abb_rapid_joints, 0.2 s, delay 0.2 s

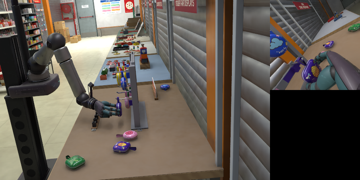R joints 47 64 10 102 -3 -64 72, 581 -362 92, 97 0 -26, 1 -100 2, 65, tips 15 7 124, 24 87 126, 6 86 125, -10 43 56, -22 42 51. Torso joints 674. Base. Camera 702 -1714 617, -1 95 -30, 100 -1 -9
MoveAbsJ [46.8,63.6,10.0,102.1,-3.1,-63.8,71.7], vmax, fine, tool0;
g_MoveTo 64.6;
Set_thumb [15.0,6.9,124.4];
Set_index [23.5,86.6,125.6];
Set_middle [6.2,86.4,125.2];
Set_ring [-10.0,43.3,55.8];
Set_little [-21.9,41.9,50.6];
Set_torso [673.5];
Set_base [0.0,0.0,0.0];

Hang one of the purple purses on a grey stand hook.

MoveAbsJ [44.6,67.2,11.4,95.3,-1.0,-62.1,71.3], vmax, fine, tool0;
g_MoveTo 49.6;
Set_thumb [16.6,28.3,122.4];
Set_index [22.7,75.8,125.3];
Set_middle [6.2,75.8,124.0];
Set_ring [-10.1,43.5,55.6];
Set_little [-21.5,41.9,50.5];
Set_base [0.1,0.1,0.0];
